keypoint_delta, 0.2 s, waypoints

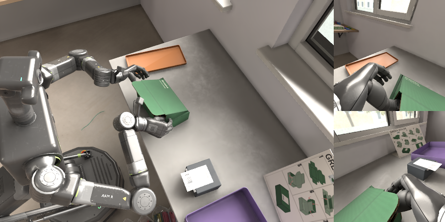R 18 952 494, 43 67 61, 83 -2 -56, 2, tips 16 34 125, 21 51 124, 4 51 124, -12 48 121, -27 51 109. L -96 947 715, 73 67 -14, -21 3 -98, 57, tips 19 -4 124, 21 -77 125, 5 -76 125, -12 -71 121, -28 -74 110. Base. Camera 1817, 1 87 50, 100 -1 0

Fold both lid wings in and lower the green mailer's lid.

R503503497503500497496501501t500514496i500499500m500500499r500501501l500500500 L481492532492503474505499526t494515496i500483500m499482500r500483501l500480498 B500500500
